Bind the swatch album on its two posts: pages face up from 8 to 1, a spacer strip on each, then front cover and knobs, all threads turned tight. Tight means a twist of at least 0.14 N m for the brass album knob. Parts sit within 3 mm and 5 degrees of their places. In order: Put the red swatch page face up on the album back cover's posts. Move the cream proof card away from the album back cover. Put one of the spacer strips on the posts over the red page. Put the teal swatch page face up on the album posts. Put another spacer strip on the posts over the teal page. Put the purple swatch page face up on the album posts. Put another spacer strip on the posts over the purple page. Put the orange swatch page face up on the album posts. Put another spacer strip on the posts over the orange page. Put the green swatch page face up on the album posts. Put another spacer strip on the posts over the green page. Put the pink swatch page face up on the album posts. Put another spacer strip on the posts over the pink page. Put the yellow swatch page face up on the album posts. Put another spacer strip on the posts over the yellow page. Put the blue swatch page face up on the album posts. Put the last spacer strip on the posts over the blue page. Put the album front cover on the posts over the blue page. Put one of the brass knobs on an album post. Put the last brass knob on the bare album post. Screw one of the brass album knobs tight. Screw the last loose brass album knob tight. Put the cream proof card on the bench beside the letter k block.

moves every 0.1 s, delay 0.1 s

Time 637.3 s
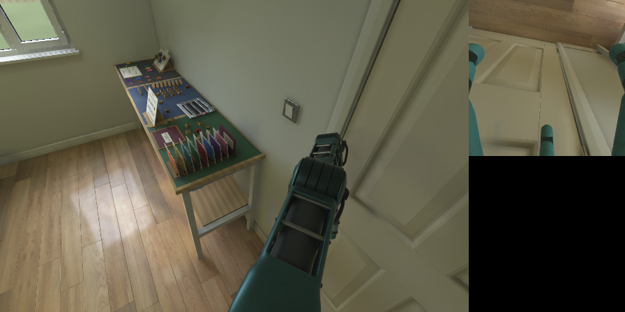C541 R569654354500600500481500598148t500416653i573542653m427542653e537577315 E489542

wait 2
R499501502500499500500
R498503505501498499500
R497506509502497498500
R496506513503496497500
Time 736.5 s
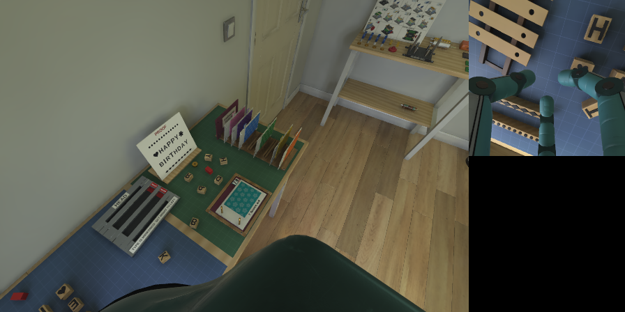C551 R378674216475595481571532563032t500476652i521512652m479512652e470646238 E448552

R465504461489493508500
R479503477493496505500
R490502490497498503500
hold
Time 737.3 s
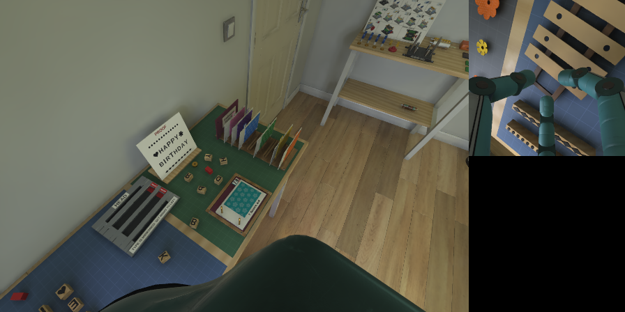C552 R365676201468588466561547564032t500476652i521512652m479512652e459643236 E448552

R491522492
R495514496
R500507497
R503502497
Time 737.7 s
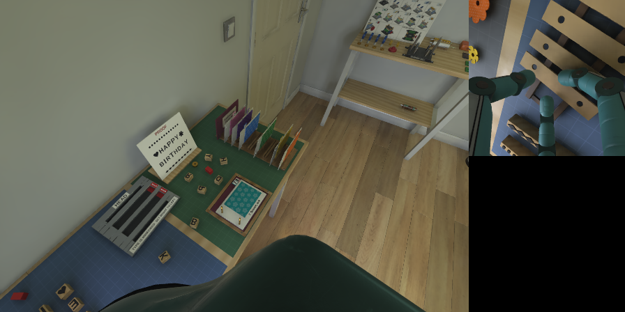C551 R362684198468589467561546564032t500476652i521512652m479512652e457642235 E448552

R506501495
R506500495
R503500497
R499500500
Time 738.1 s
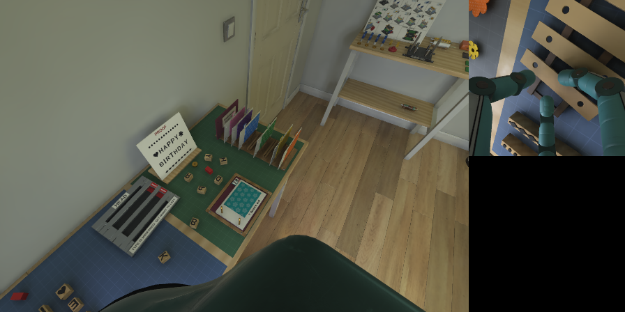C551 R364684196468589467561546564032t500476652i521512652m479512652e459643234 E448552

R498502501
R499504501
R500504500
R500504500
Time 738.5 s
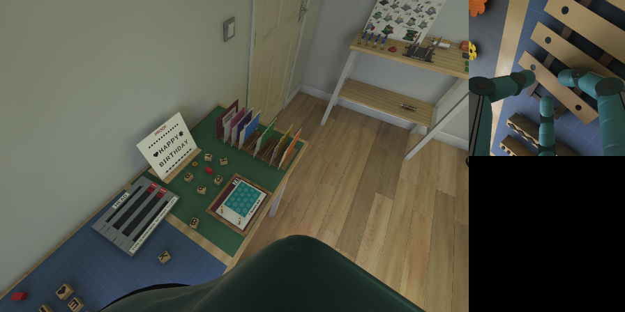C552 R363685196468589467561546564032t500476652i521512652m479512652e459643234 E448552

hold
hold
hold
Rt500504500i497498500m504498500
hold
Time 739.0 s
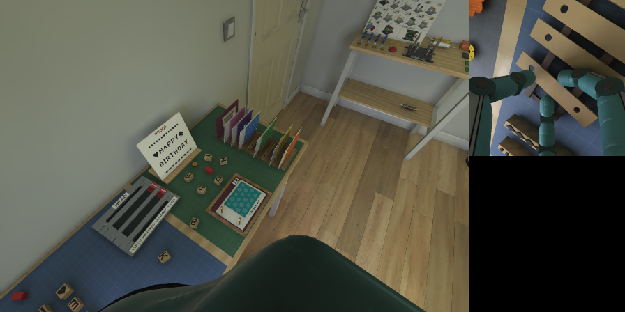C551 R363686196468589467561546564031t500476652i521512652m479512652e459643234 E448552

Rt500505500i496498500m504498500
Rt500501499i498499499m502499499
Rt500502499i496497498m505497498
Rt500502499
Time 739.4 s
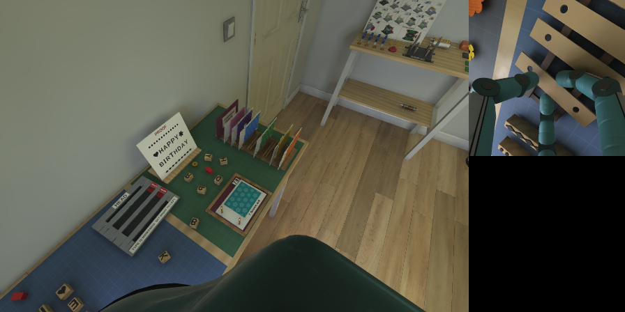C551 R363686196468589467561546564025t500480652i518511652m482510652e459643234 E448552

Rt500503499i494497498m506497498
hold
hold
Rt500501500
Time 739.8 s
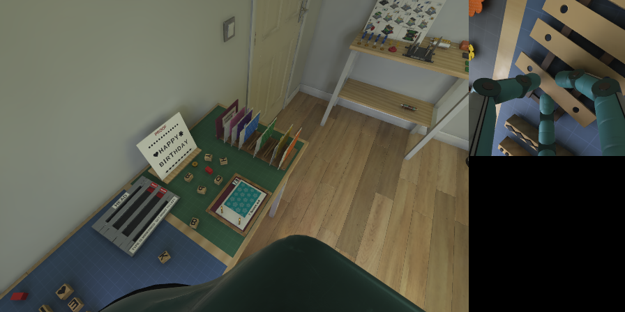C551 R363686196468589467561546564022t500483651i518510652m483510652e459643234 E448552

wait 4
R501496501
R502492501
R504484503
R509478508499501500500
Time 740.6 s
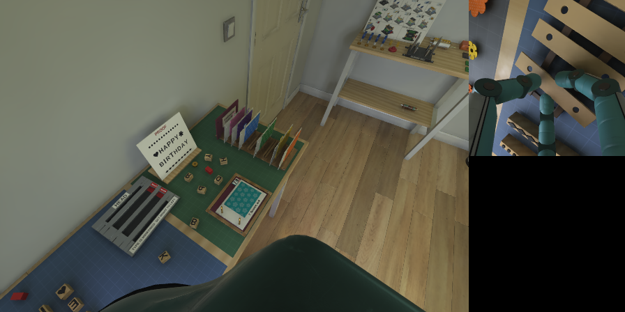C551 R364684197468589467561546564021t500484651i518510652m483510652e459643234 E448552

R521476526497504500500
R534479545495508499500
R541484555495510498500
R543489557496511498500
